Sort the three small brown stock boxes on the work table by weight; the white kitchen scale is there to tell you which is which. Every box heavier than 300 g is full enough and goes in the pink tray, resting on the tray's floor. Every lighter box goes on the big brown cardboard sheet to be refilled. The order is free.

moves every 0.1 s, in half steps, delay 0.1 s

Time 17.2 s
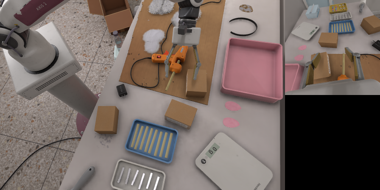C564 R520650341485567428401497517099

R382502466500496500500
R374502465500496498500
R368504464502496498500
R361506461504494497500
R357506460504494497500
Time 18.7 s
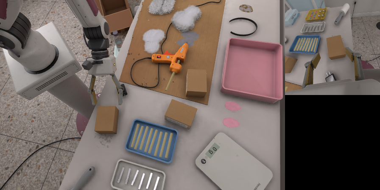C564 R444655318497571430400501506099

R486520490
hold
R498504498
hold
hold
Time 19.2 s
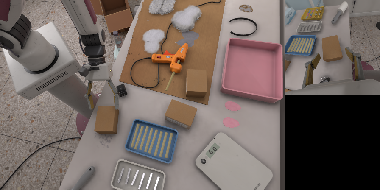C564 R440659316496572430400500506099

hold
R501508494
R502516486
R501532471
R501544461
R503550457
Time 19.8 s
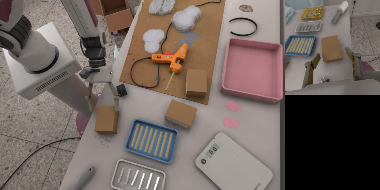C564 R440661314496572430400500506099

R503546461
R501536471
R501524482502498500500
R500514490
hold
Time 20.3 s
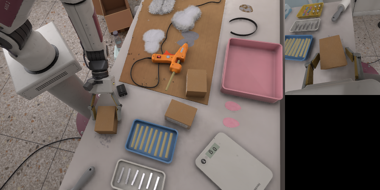C564 R441669307496572430400500506099

R502502498500500500500
hold
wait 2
R498500500500500500474
hold
hold
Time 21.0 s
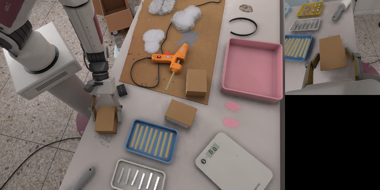C564 R441670306496572431400500505099

R500500500
hold
hold
R500494500
R500484500
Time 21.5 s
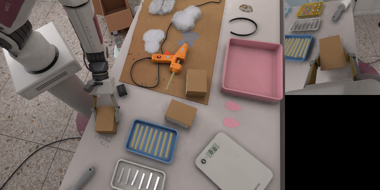C564 R441670306496572431400500505077

R502462500
R506434499
R523412492500496500500
R551402481500490500500
R584412469498484500500
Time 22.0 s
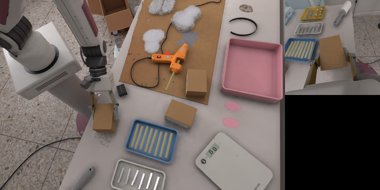C564 R443660306497572431400500504077

R613434460498480500500
R630458455498476498500
R639478449498474498500
R643490449500472498500
R645496448500472498500
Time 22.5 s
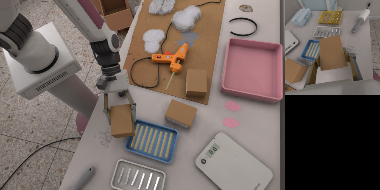C564 R466650297507572431401500490077

R645498448500472498500
R645498448498472498500
R645498448498472498500
R644498451498472498500
R644498451500472498500
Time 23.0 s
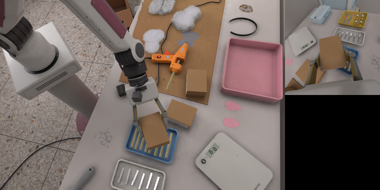C564 R495650287519572434404500472077

R646498450500472498500
R645498448500472498500
R646498450498472498500
R644498451498472498500
R642498451500474498500
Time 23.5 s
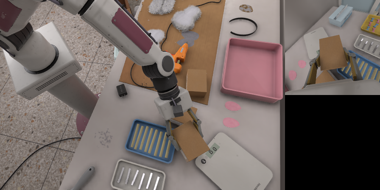C564 R524650277531572439411500454077

R636498452500474498500
R628498455500476498500
R621502459498476498500
R607512463498480498500
R596526467498482498500
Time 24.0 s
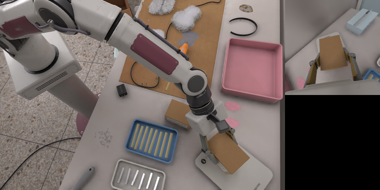C564 R550650267541573445420499440077

R575544475500486498500
R550562483500490498500
R527568491
R512566498
R504552501
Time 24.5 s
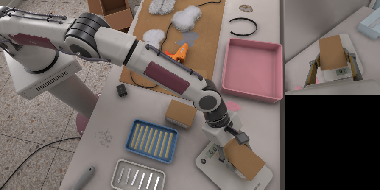C564 R562660263545572448425500434077

R502538502
R502522502
hold
hold
R498502500
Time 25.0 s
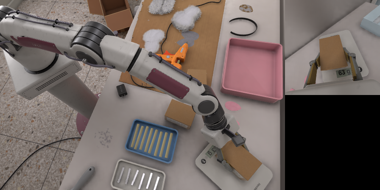C564 R563666263546572448425500434077

hold
hold
R500502500500500500512
hold
hold
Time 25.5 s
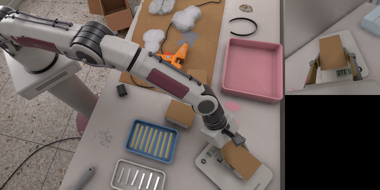C564 R562666263546572448425500434077

hold
hold
hold
hold
hold
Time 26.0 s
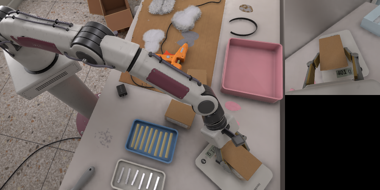C564 R563666263546572448425500434089

R498500500500500500484
hold
hold
hold
hold
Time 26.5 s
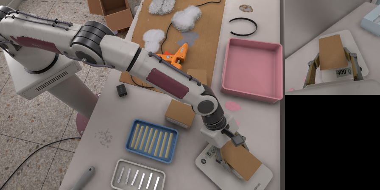C564 R562666263546572448425500434079

hold
R500494500
R500484500500500500495
R502462502
R505434503
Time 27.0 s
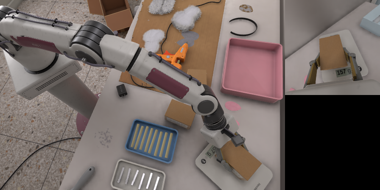C564 R562666263546572448425500434077

R510418525500494500500
R518416558500488500500
R529430595500482500500
R537454619500478500500
R541476633500476500500
